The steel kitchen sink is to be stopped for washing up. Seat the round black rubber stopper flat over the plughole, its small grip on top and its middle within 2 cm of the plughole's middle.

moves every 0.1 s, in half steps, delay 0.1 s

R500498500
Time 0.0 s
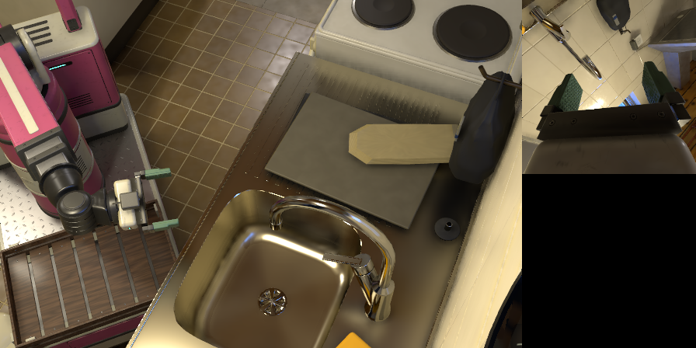C558 R440798421598507519484464592094e379797433

R508500504496498500500
R524504512490494500494
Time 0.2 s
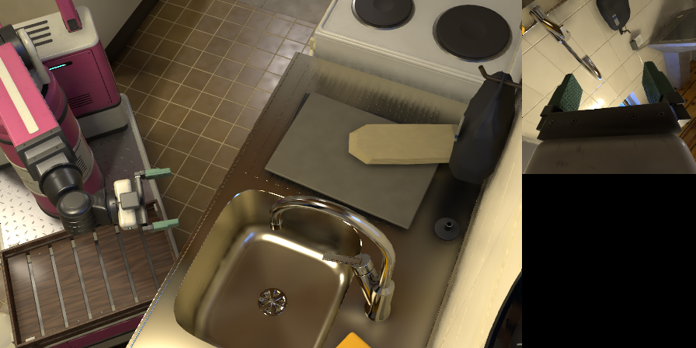C558 R440798421598507519484464592094e379797433

R542506522484488500500
R556508532476484500500
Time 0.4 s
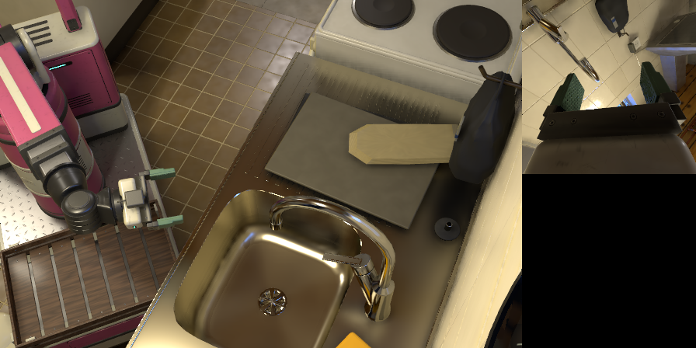C558 R443799423597508522482468593088e381797434

R560510538472480500500
R562512540470478500495
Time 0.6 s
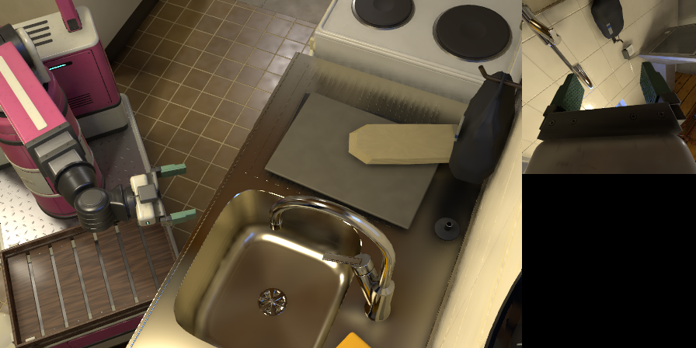C558 R449800427596510527476477594088e386797434

R560512536468478498500
R558512534466478498497
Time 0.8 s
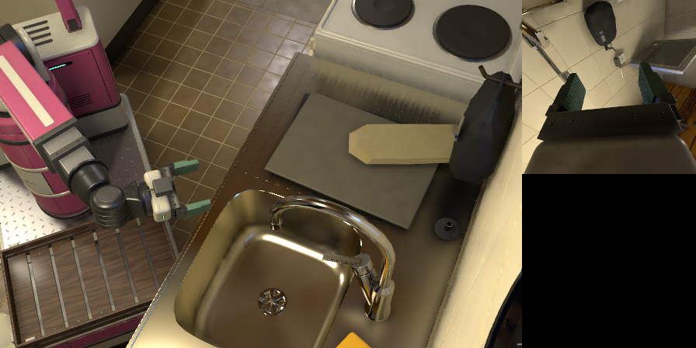C558 R456801431593513533469487594083e393797435

R554510534468476500500
R552510532468476500500
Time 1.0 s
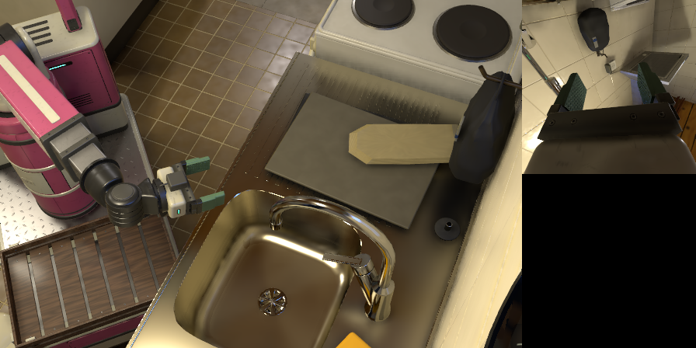C558 R462803434591517538461499592080e399797435

R550508530468478500500
R550508528468478500494
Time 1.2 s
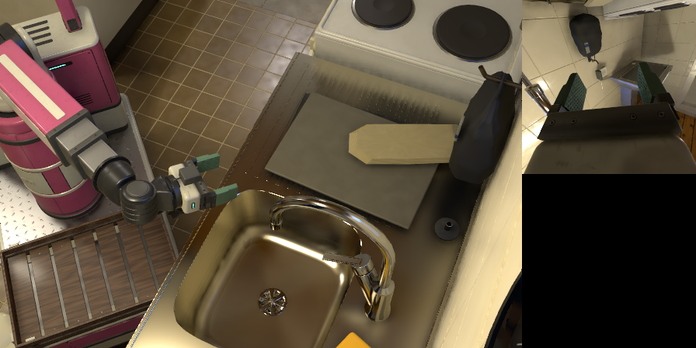C558 R467804438587522544454509588080e406796435

R548510528468478500500
R546510526468478498500
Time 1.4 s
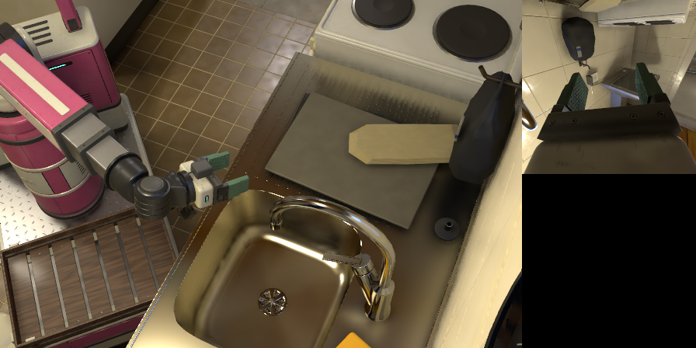C558 R472805441584527548447519583074e412794436

R546510526468478498500
R546508522468478500495
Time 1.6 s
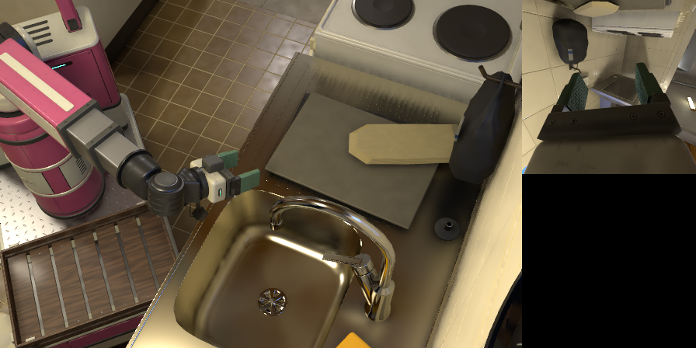C558 R477807444580532551441528575074e419793436

R546508522468478500500
R544508520468478500497
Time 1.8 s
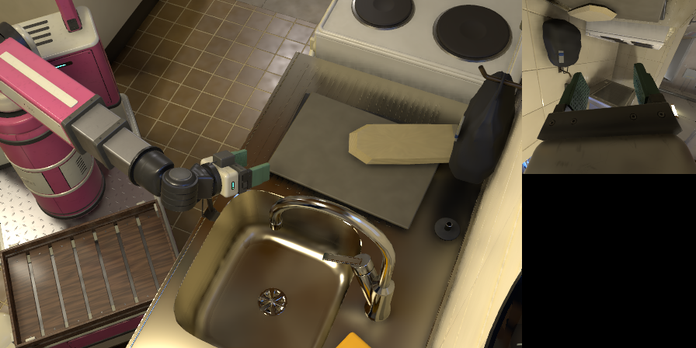C558 R482808446576539553435536567069e425792437

R544510520468478500500
R544510516468478500500
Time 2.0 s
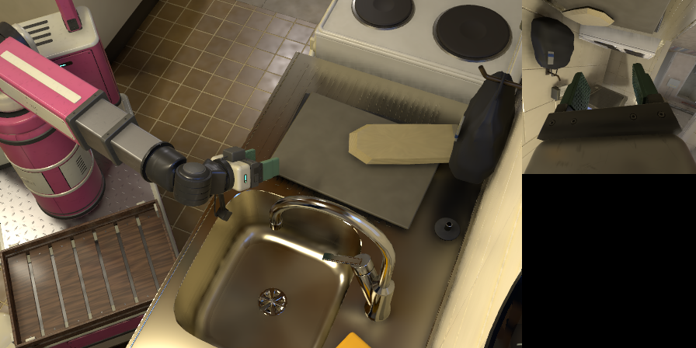C558 R487809448572545553430544557066e431790438

R546510516468476498500
R546510514468478498494
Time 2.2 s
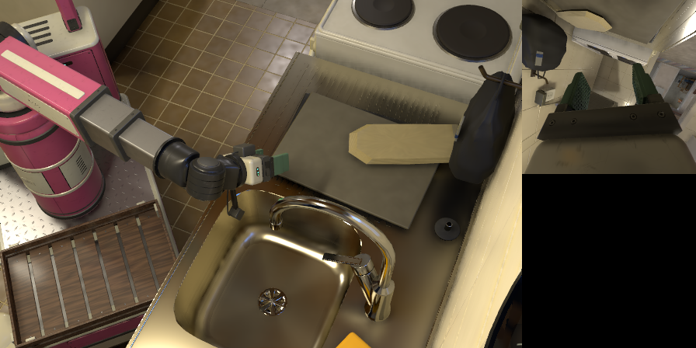C558 R492810450567551554426550545066e437788439

R546512512466478500500
R544512508466478500500
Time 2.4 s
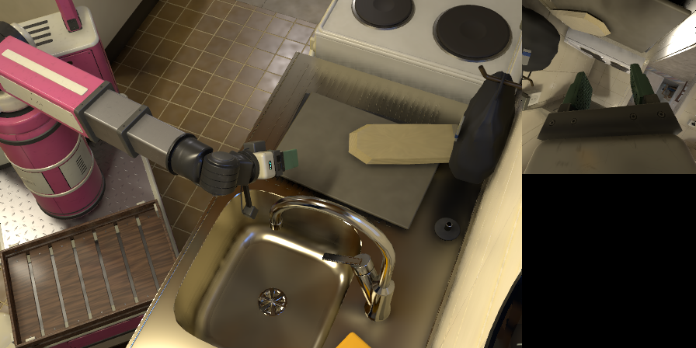C558 R497812452563557553423555533060e444787441

R546510506468478500500
R546510504468478500495
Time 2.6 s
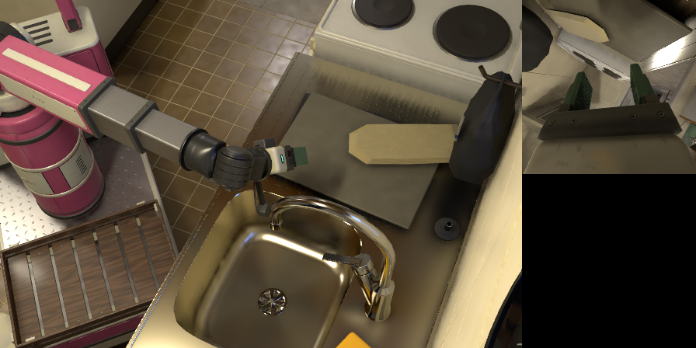C558 R502813453559563550421558520060e450785442

R548510502468478498500
R548510498468478498497
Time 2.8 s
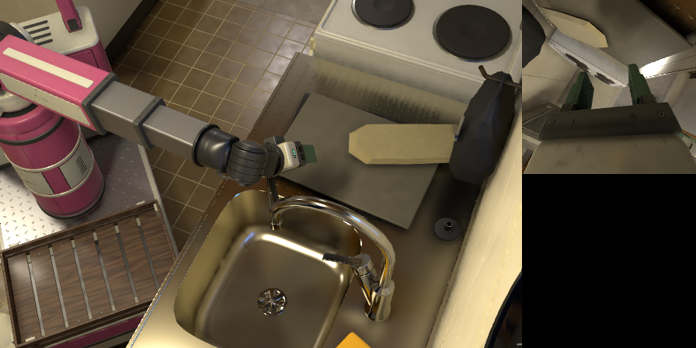C558 R507815453555569547420559507055e457784444

R548510496468478500500
R548512494468478500497
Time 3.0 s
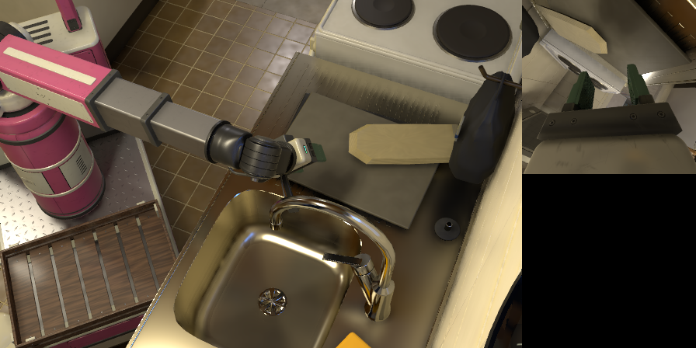C558 R512816453552574543420560494052e463783445

R548512492468478498500
R548512488468478498497
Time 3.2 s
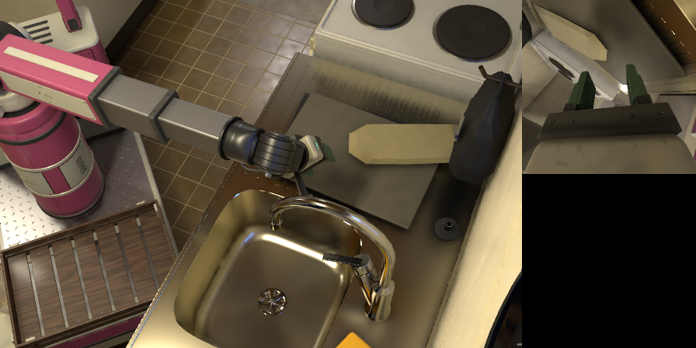C558 R517818453548579539421558480049e470782446

R548510484468478500500
R550510484468478500500
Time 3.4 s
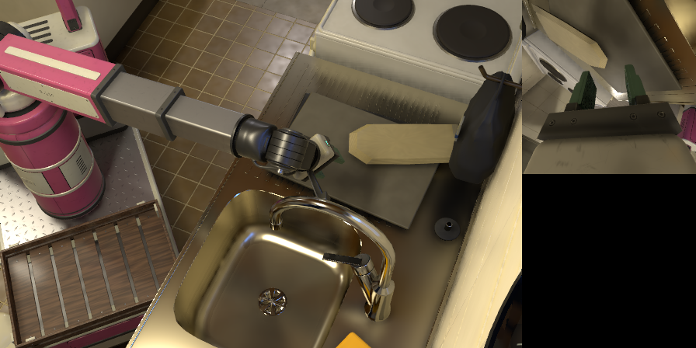C558 R522819451546582533424556467046e476782447

R550512482466478500500
R550512478466478498500
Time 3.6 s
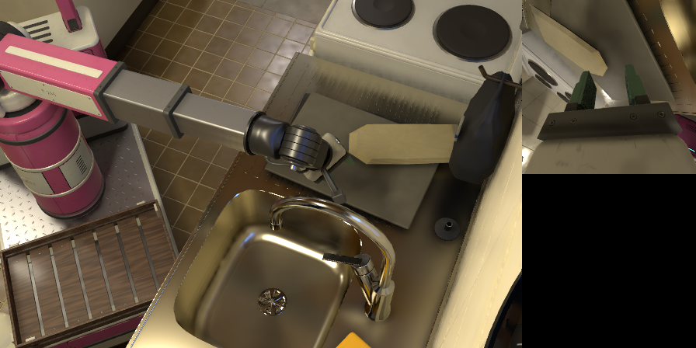C558 R527821450543586527427551455046e482781448

R552512476468478498500
R552512474468478500500
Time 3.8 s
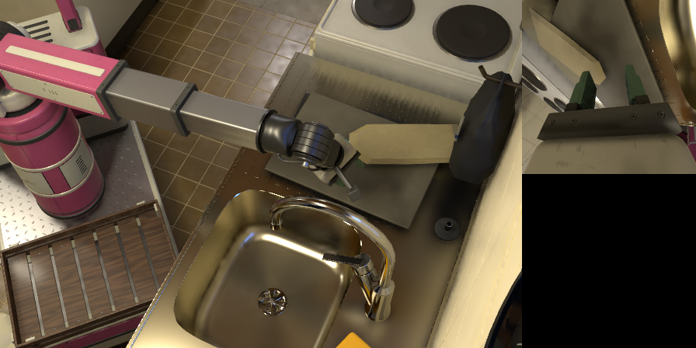C558 R533822448542589520431545444046e488781449

R554512472468478500500
R554510472468478500500
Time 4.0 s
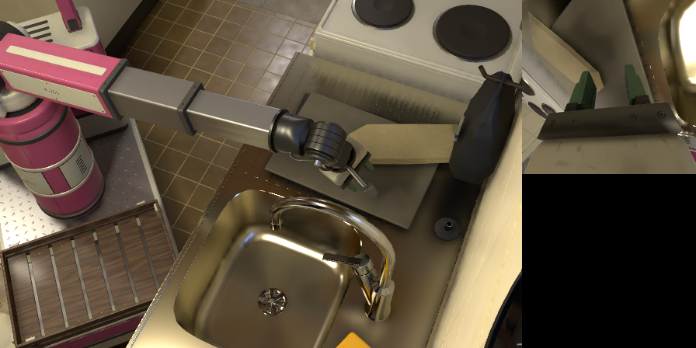C558 R538824445540591513436538433046e494782449

R558510472468478498500
R560510470468478498500
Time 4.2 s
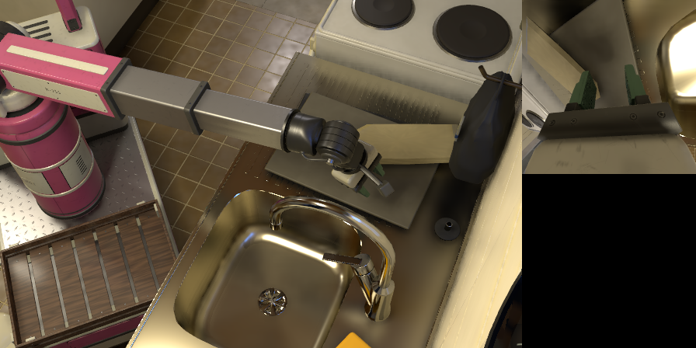C558 R544825442540592506442530425046e500782450

R564510466466478498500
R568510466466480500500
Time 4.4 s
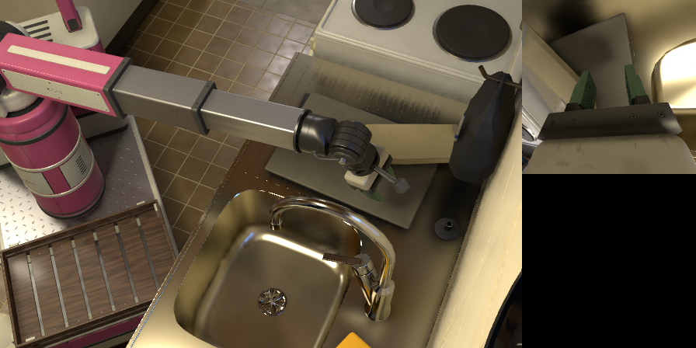C558 R550827439540592498448521417046e506783450

R574512466468480500500
R582512464472480498500
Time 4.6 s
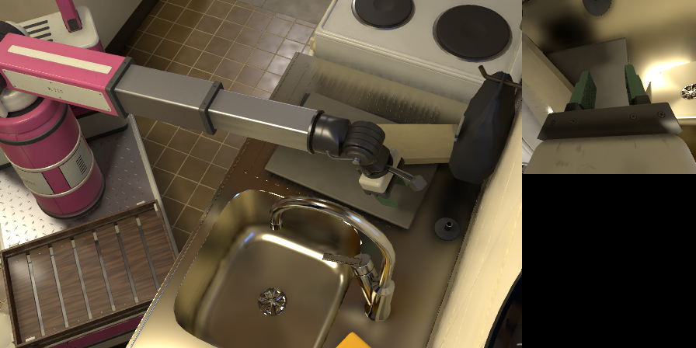C558 R558828436540591490454511412046e513785450

R586516462480486498500
R586518464490494500500
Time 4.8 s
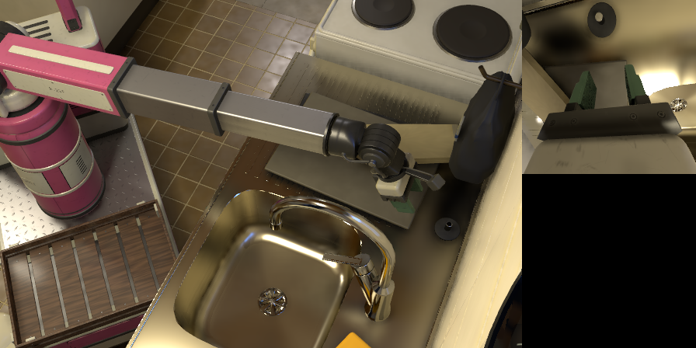C558 R567830432542589485461502408046e520787450

R572518470496498500500
R552518480
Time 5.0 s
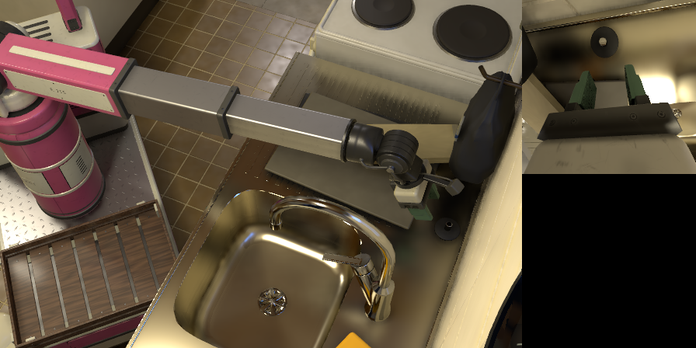C558 R575832428542589483462500407046e529789447

R526514488
R510506496
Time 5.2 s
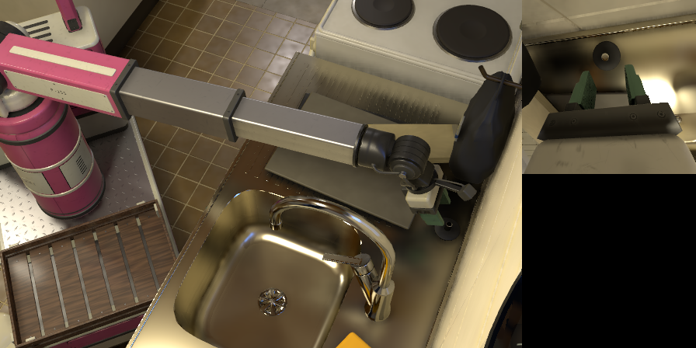C558 R580834427542589483463499407046e535791445

R500498498
hold
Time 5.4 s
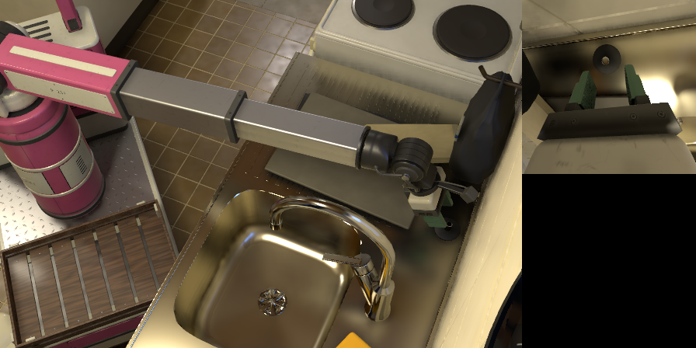C558 R581835426542589483462500407046e536792444

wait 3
R496494498
hold
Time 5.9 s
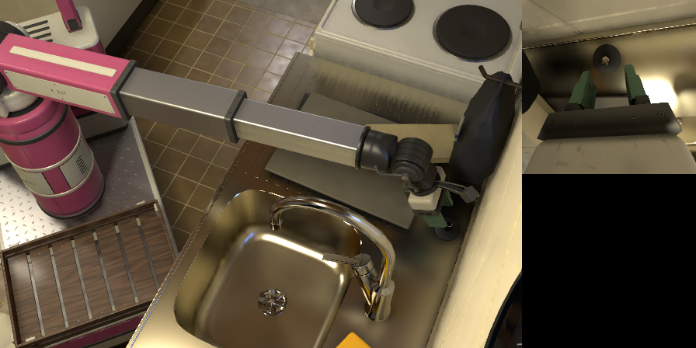C558 R581835426542589483462500407046e536792444

hold
hold
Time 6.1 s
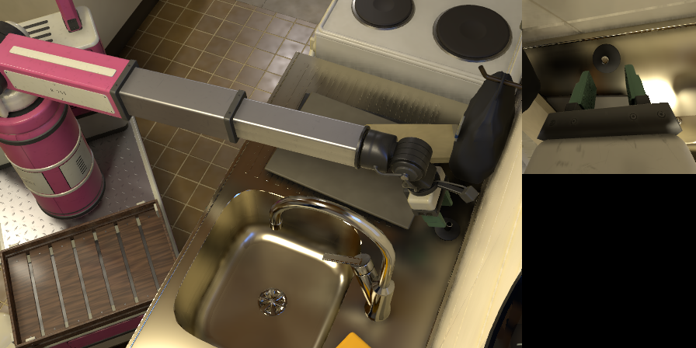C558 R580835426542589483462500407046e536791444

R510514498500500500495
R520532496500500500489
R528544494
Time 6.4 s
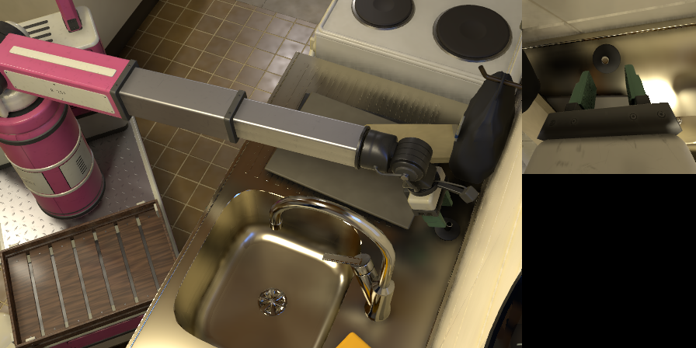C558 R581836426542589483462500407045e537792444

R528542494500500500497
R524536496
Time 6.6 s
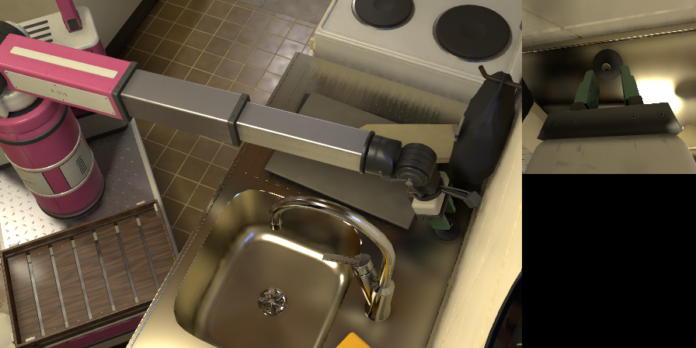C558 R584840426542589483462500407035e540797444

R518526498
R508512498
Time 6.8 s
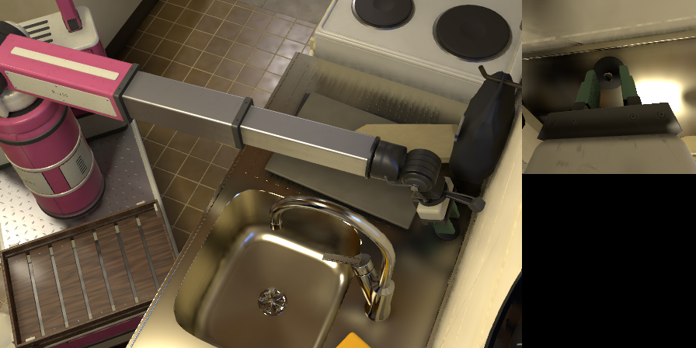C558 R587845425542589483462500407032e542801443

hold
hold
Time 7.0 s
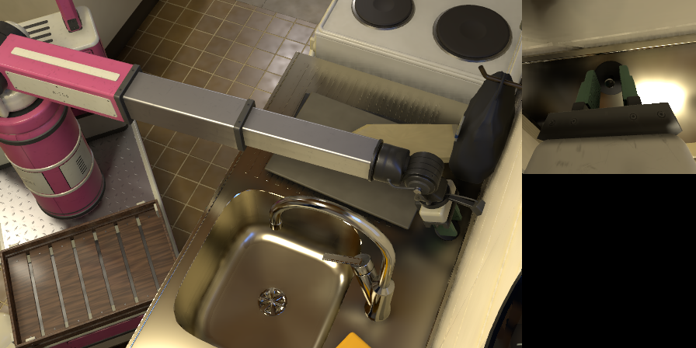C558 R588847425542589483462499407032e544802443

R500496500502500500476
hold
